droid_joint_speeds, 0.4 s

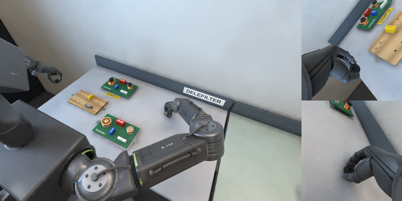R joints 96 45 -124 85 110 -25 -17, 589 -201 15, 0 0 -100, 71 71 0, 23, tips 13 19 105, 20 54 106, 5 56 106, -9 33 55, -18 33 50. L joints 105 102 -107 105 94 -53 -13, 424 489 117, 0 0 -100, -97 25 0, 21, tips 13 -21 104, 20 -55 105, 6 -56 105, -9 -36 47, -19 -35 43. Torso joints 699. Base. Camera 20 -361 731, 62 30 -72, 46 -89 2

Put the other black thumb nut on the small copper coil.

[0.14, 0.05, 0.02, 0.09, -0.01, -0.13, 0.07, 0.92, 0.002, 0.019, -0.007, -0.003, -0.013, -0.004, 0.000, -0.013, -0.003, 0.000, 0.000, -0.005, 0.002, 0.000, -0.006, 0.00, 0.00, 0.00, 0.00, 0.00, 0.00, 0.00, 0.92, 0.000, 0.000, 0.000, 0.000, 0.000, 0.000, 0.000, 0.000, 0.000, 0.000, 0.000, 0.000, 0.000, 0.000, 0.000, 0.000, 0.000, 0.000, 0.000]
